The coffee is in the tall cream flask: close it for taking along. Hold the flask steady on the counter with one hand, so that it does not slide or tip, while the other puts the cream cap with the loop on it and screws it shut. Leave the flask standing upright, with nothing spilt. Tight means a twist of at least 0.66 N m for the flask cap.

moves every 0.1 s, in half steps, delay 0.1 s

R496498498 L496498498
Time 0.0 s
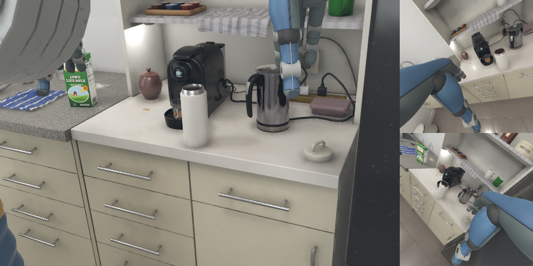C524 R537556440500600500514500599154t526483696i537667699m507668700r478668694e505405345 L416564487500600500485500401153t526517696i537333698m507332700r478331694e334424415

Ri499500500m500497500
Ri496500500m500469498r500484502
Ri493500499m501431477r500434490
Ri492500499m503416440r502407454
Ri494501499m503441434r504423417
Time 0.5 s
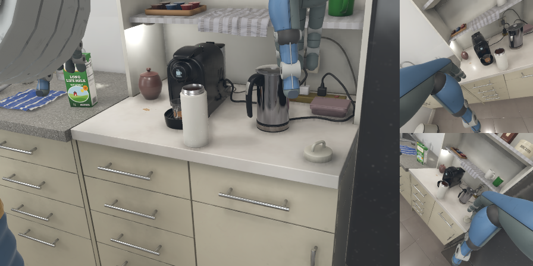C524 R537556440500600500514500599122t526483696i530667698m508594672r478598679e505404345 L415564487500600500485500401153t526517696i537333698m507332700r478331694e334424415

Rm503476454r504466428
Ri499500500m501494483
Rm500498490
Rt500501500i500499500m500500493 Lt500499500i500501500m500501500r500501500
R498500500t500509502i499491503m500500495 L500500500502498496500t500491502i500509501m500509500r500509500
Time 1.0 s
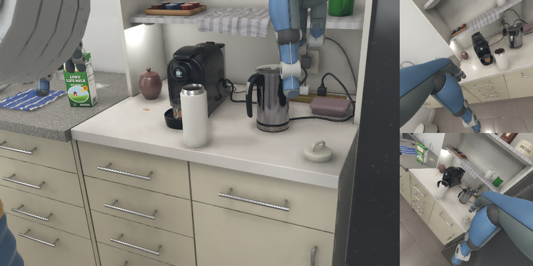C524 R536556440500600500514500599110t527482696i527667698m510570621r482564607e505405345 L415564487500600500485500401153t526517696i537334699m507332700r478332694e334424415

R502504504500502500500t500514502i499486502e501510532 L506504502503496492500t500488501i500513501m500512500r500512500
R507512515500504500500t500514501i500482501e498516550 L517512507505492482500t500485501i500514500m500512500r500512500
R514520525500506500500t500508500i500488500e490520573 L527522512508486475500t500488500i500512500m500512500r500512500
R519532540500508500500i500491500e480528601 L537530517511482467500t500488500i500512500m500512500r500512500
R526540550500510498500e466538624 L543538519513480461500t500488500i500511500m500512500r500512500
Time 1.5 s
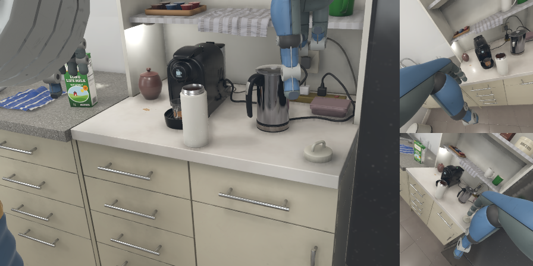C524 R538558443499600500516501599083t527499701i526647700m511570620r482564607e505406350 L419567489509599503491504400121t527498698i537353700m507350699r478350694e335426417

R529548559502510498500t500504498e472548628 L547540520513478457500t500495500i500505500m500505500r500505500
R533550561502512498500t500502500i500500499 L547542520514478455500t500496500i500503500m500505500r500505500
R533550563502512498500t500509501i501490500m500500498r500501497 L549540520514478455500t500498500i500503500m500501500r500504500
R535550561502512498500t500504500i500499500m501500500r500501499 L551540518514478455500t500487500i500509500m500504500
R535550561502512498500i500502500m500500501 L553540518514478455500t500497500i500503500m500502500
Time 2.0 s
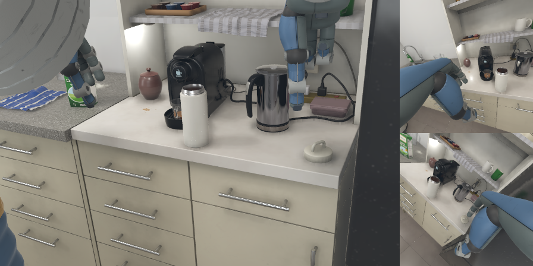C524 R545569456499600499524501597073t527505699i527637700m511570619r482565606e501414371 L431575495536592516509514401101t527489698i537363700m507360700r478361694e333440429

R537550563502512496500t500502499m500500501 L553542518514478455500t500502500i500498500m500502500
R535550563502514496500 L553544520514478455500i500495500
R535550565504514496500 L551544520514478455500
R535550565504514498500 L551546520514478455500
R535550563504512498500e525578564 L551544520514478455500e531652537
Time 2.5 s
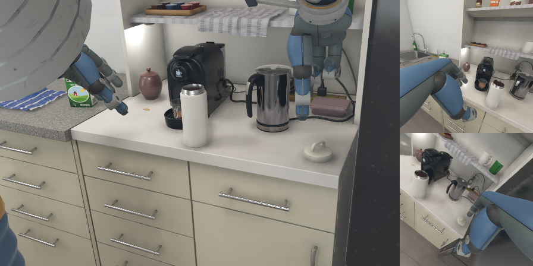C524 R553581469499600499532502595072t527508698i527642699m511570620r482565606e504425385 L444583500558575532529517406100t527488698i537362700m507362700r478361694e334464441

R535550563502512498500e530580557 L553546518514478455500
R537550561502512496500e528582554 L555546518514478455500
R535550563504514496500e532584549 L555548520514478455500
R535550563504514498500e541586541 L555548520514478455500
R533548561504512498500e554588528 L553546520513478457500
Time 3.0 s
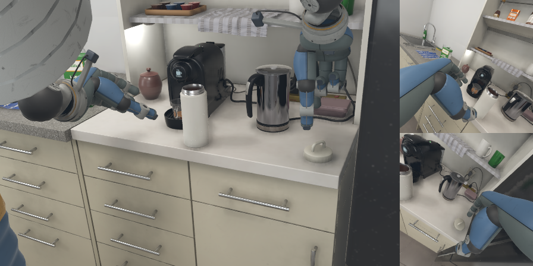C524 R560593482499600498540502592072t527508698i527642699m511570620r482565606e510439394 L456591506571551548548513414100t527488698i537362700m507362700r478361694e342493447

R532546557502510498500 L553542518513478459500
R530542553504510498500e606598482 L551542516513478461500
R532532547504510498500e607600472 L549540516513480461500
R531522541506510498500e577590486 L545538514513482465500
R524514530 L535530513510484471500
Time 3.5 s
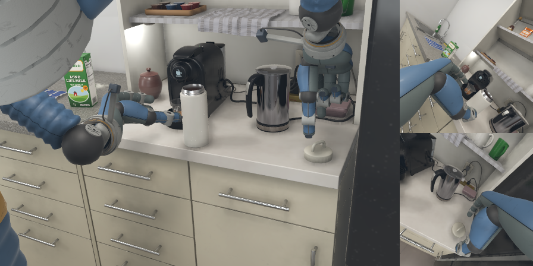C524 R566604494499600497547503588072t527508698i527642699m511570620r482565606e527455392 L468599511574525562563505423100t527488698i537362700m507362700r478361694e355520442

R513508519 L521518508506488480500
R505500510504502498500 L510508503503492488500
hold
L498498498
hold
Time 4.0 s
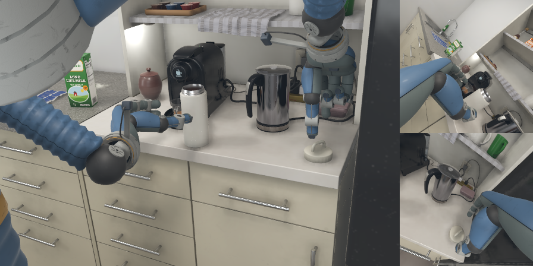C524 R569606498500600499549501587072t527508698i527642699m511570620r482565606e533462391 L472603513572513568568500427100t527488698i537362700m507362700r478361694e363533435

hold
hold
hold
L496494498
R493496493 L494492496
hold
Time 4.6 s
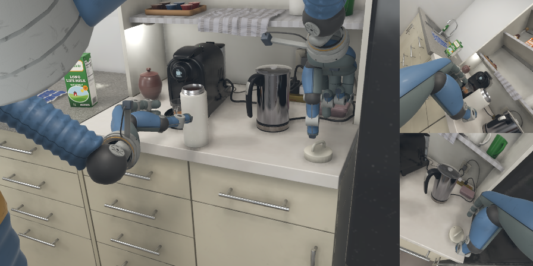C524 R570606498500600499549501587072t527508698i527642699m511570620r482565606e533462392 L472602513572514568568500427100t527488698i537362700m507362700r478361694e364533435

L494494498
hold
R492498495
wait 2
R493508493t500507500i500490500 L506498504t500495500i500505500m500505500r500505500
R491522493i500488500 L515500513
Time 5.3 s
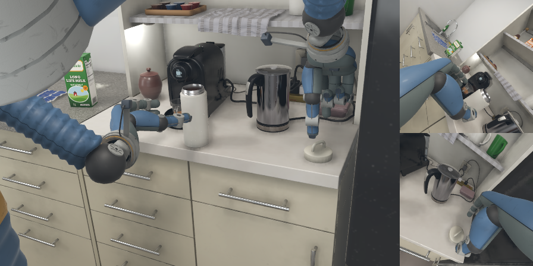C524 R569606498500600499549501587072t527508698i527642699m511570620r482565606e533461392 L472602513572514568569500427100t527488698i537362700m507362700r478361694e363533435

R491546493t500506500i500494500 L530504526i500505500m500505500r500505500
R491562493t500505500i500496500e495562534 L541506537t500497500m500501500
R493572491t500505500e510574525 L545508540t500488500i500507500m500503500
R495570492t500502500i500497500 L543506538t500498500i500502500m500501500
R495564490t500511500i501489500m500500496r500500497 L541504535t499502500i500499500m500501500
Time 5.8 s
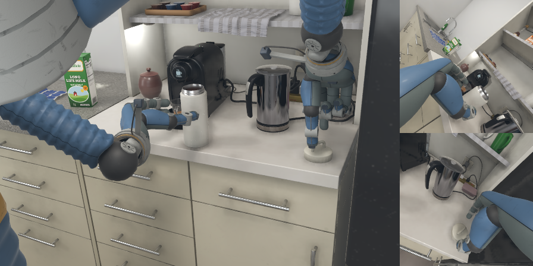C524 R569615498500600499549501587057t527517698i527630699m511570620r482565606e531468396 L478604520572513568568500427085t527480698i537370700m507367700r478367694e369537431

R495554492t500502500i499500500m499500500r500499500 L539502533
R493540491i499503500m500500501 L534498529e551550444
R493526491r500500502 L524498522t500501500e540552447
R495514492i500502500 L511498515e527544458
Le521532468
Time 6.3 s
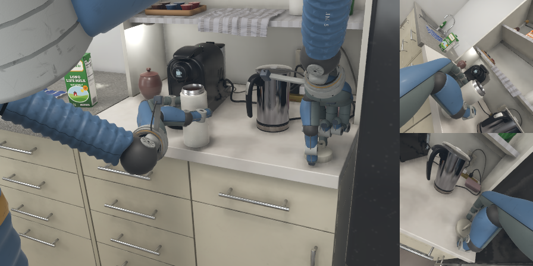C524 R569626498500600499549501587053t527521698i526629700m511570620r482564606e537478395 L487605527572513568568500427087t526481698i537369700m507368700r478367694e378543423

hold
hold
hold
hold
Rt499510500i500492500 L496498496t500492500i500508500m500509500r500508500
Rt499513500i500488500 L496500498t500488500i500512500m500512500r500512500
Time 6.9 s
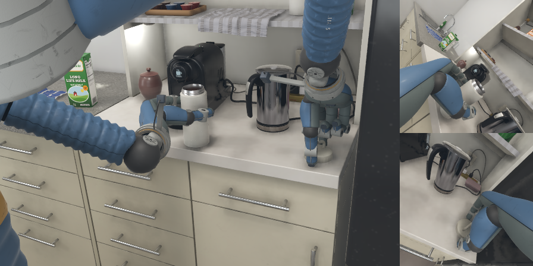C524 R569627498500600500549500587053t527520698i526629700m511570620r482565607e538479394 L488606528572514568569500427087t526482698i537369700m507368700r478367694e378546422

R495500490t500512500i501488500 Lt500489500i500512500m500512500r500512500
Rt501502500i501497500m500500499r500500499 Lt500490500i500510500m500505500r500511500
Rt501514498i502485498m500500496r500500496 Lt500495499i500502499m500501499r500504500
Rt502527495i504472495m500499495r500500495 Lt501481496i500508498m500504498
Rt502533493i504466493m500499495r500500495 Lt502467493i500515497m500508498r500504499
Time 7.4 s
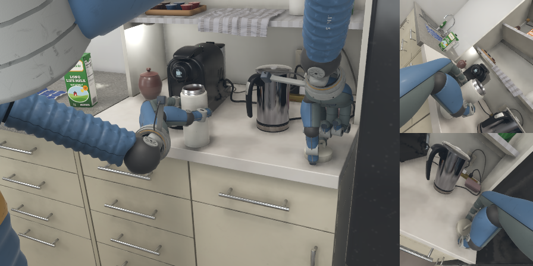C524 R570626499500600500549500587040t527530698i527622700m511570617r482565604e538479394 L488606528572514568568500427069t527474698i537380700m507379700r478381694e379546421

Rm500500495r500500495 Lt502465493i500517497m500509498r500505499
Rt503537492i505463492m500500495r500500495 Lt502464493i500520497m500512498
Rt503536492i505464492m500500495r500501496
Rt503534493i505466493m500500495r500501496
R493498489t503532494i504468494m500500495r500501496 Lt501464492
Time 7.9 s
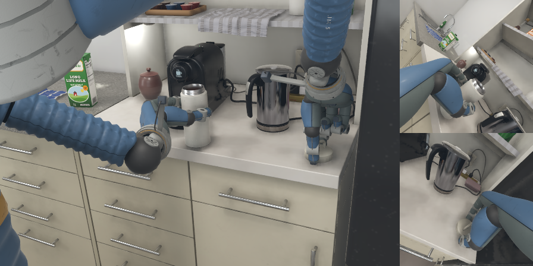C524 R570626499500600500549500587039t526530698i526621700m511569610r482565597e537479394 L488606528572514568568500427066t528472698i537380700m507380700r478381694e379546421

R493484489t503530494i504470494m500500495r500501496
R489466489t503528495i504471495m500501496r499501497
R474434498500498500500t503526495i504473495m500502497r499502498e454452526
R456408504500496500500t502524496i503475496m500502498r499502498e456438519
R431392515498492500500t502523496i503476496e465434505
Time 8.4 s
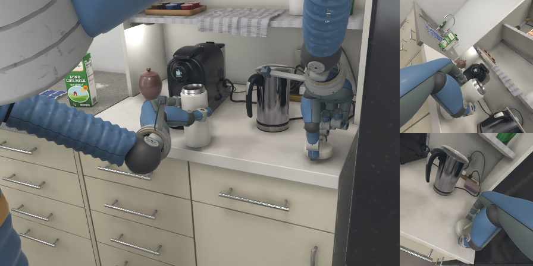C524 R569622499500600500549500587040t526530698i526621700m511571602r481567591e536475394 L488606528572514568569500427066t528472698i537381700m507380700r478382694e379546421

R414388517498488498500r500501499e472436496
R402388520498486498500i503477496e483446489 Lt500463492
R400388526498486498500t502522496e493458483
R399390530498486500500e499470482
R393396534498484500500e503480484
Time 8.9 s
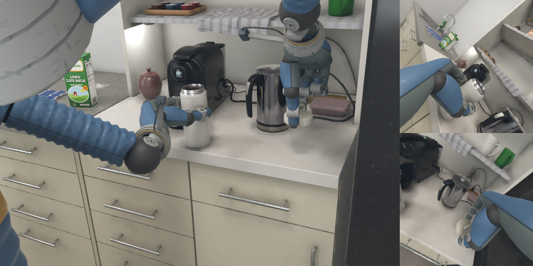C524 R555600504500600501543499591040t526530698i526621700m511572601r481569590e529457393 L488606528572513568569500427066t528472698i537380700m507380700r478382694e379546421

R387404537498482500500e505492490
R380414541500480502500e502500500
R372428542500478502500 Lt499464492
R368444546500476502500
R364466547500474502500
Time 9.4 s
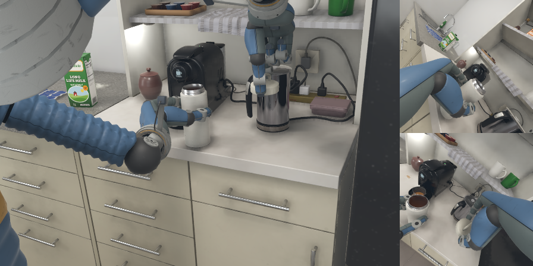C524 R533582513501600500531500595040t526530698i526621700m511572601r481569590e525449391 L488606528572514568569500427066t528472698i537381700m507380700r478382694e379546421

R362482549500472502500e483544543
R366496547502472502500e478550548
R372502544502474502500e474552550
R397506534502478502500e481550543
R424502524502484502500e489546535
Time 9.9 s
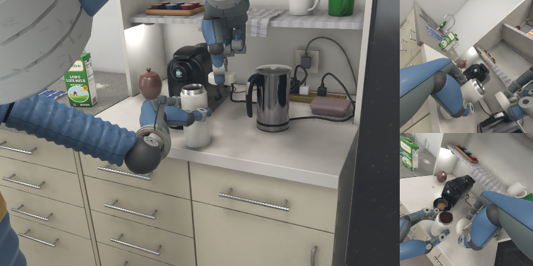C524 R507578523501600499513501599040t526530698i526621700m511572601r481569590e519453397 L488606528572514568569500427066t527473698i537381700m507380700r478382694e379546421

R455500512
R478498504504496502500
hold
hold
hold
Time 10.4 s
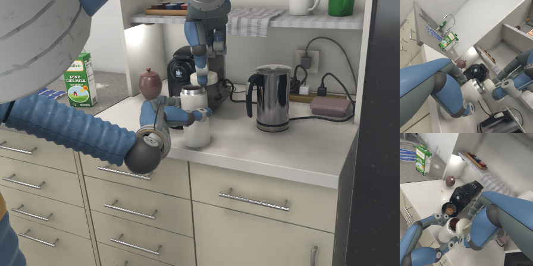C524 R497579527501600499506501600040t526530698i526621700m511572601r481569590e517455401 L488606528572514568569500427066t527473698i537381700m507380700r478382694e379546420

Lt498464492r501505499
hold
R494494496
R493492493
hold
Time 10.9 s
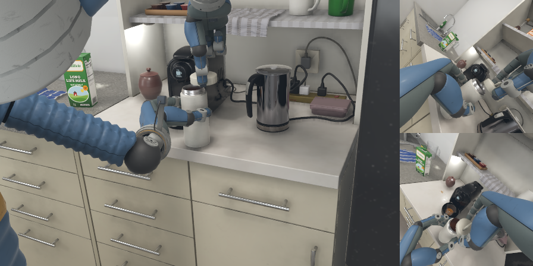C524 R497579527500600500506500600040t526530698i526621700m511572601r481569590e517455401 L488606528572514568569500427066t527473698i537381700m507380700r479382694e379546420

hold
hold
hold
R484498503
R473502508
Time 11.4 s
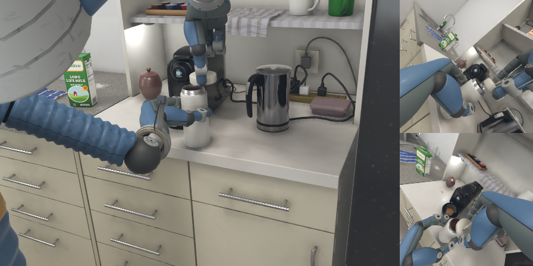C524 R496579526500600500506500600040t526530698i526621700m511572601r481569590e517454401 L488606528572514568569500427066t527473698i537381700m507380700r479381694e379546420

R459506515
R455512516
R463514511
R476518504
R490518499
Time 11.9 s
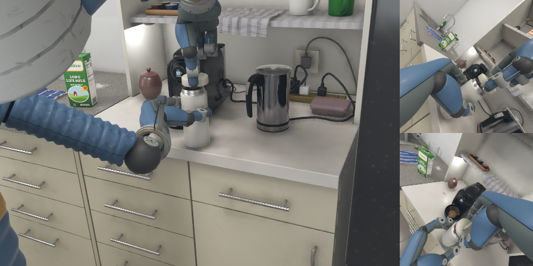C524 R490581529500600499506501600040t526530698i526621700m511572601r481569590e512456404 L488606528572514568569500427066t527473698i537381700m507380700r479381694e379546420

R496516498
R496514498
R496510498
R494506496
hold
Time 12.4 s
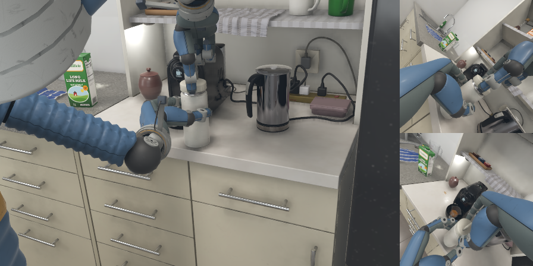C524 R489585530500600500506500600041t526530698i526621700m511572601r481569590e511458406 L488606528572514568569500427066t527473698i537381700m507380700r479381694e379546420

Rt501524496i503476496
hold
hold
Rt501512498i502487498
Rt501500500i500499500
